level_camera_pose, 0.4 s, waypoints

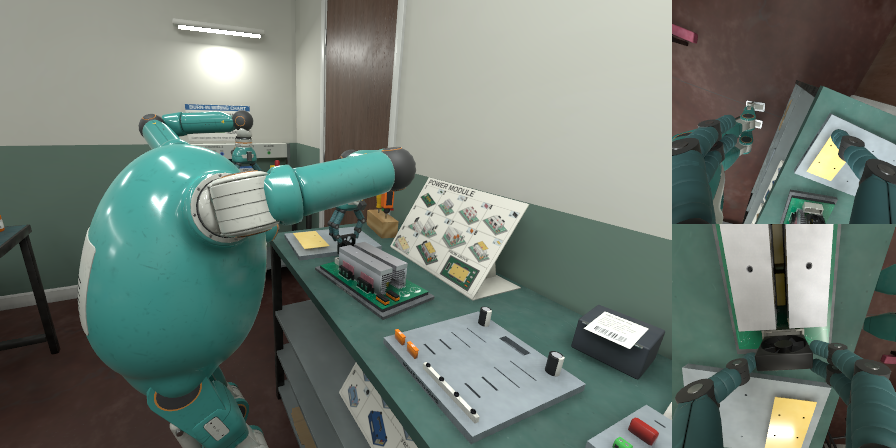R 44 367 1005, -2 100 -1, -83 -2 -56, 55, tips 0 -36 145, 12 36 147, -12 36 147. L -327 262 1216, -1 100 -1, 73 1 68, 105, tips 0 62 145, 12 -61 147, -12 -61 147. Base. Camera 482, 1 31 95, 100 -2 0
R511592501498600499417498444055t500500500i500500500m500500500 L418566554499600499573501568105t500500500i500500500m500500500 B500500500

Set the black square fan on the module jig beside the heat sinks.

R511593501498600500417498444040t500511498i500492499m500491499 L418566554499600499573501568106
